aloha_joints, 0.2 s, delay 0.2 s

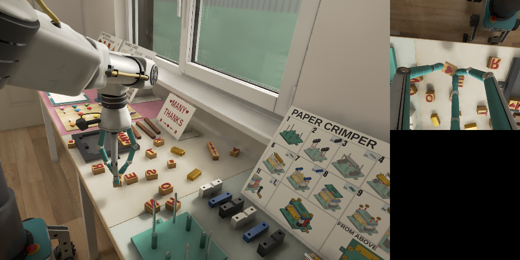R joints 26 67 -56 113 -121 74 158, 336 -294 61, 0 0 -100, 42 91 0, 22, tips 0 -37 199, 6 5 199, -6 5 199. Torso joints 478. Base. Camera 140 -860 495, 56 70 -44, 80 -59 9
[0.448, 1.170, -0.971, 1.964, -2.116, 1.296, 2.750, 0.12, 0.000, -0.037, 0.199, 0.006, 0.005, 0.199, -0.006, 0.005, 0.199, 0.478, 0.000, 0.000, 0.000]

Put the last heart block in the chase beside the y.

[0.621, 0.940, -1.083, 1.953, -2.172, 1.466, 2.352, 0.04, 0.000, -0.024, 0.197, 0.003, -0.002, 0.198, -0.003, -0.002, 0.197, 0.478, 0.000, 0.000, 0.000]
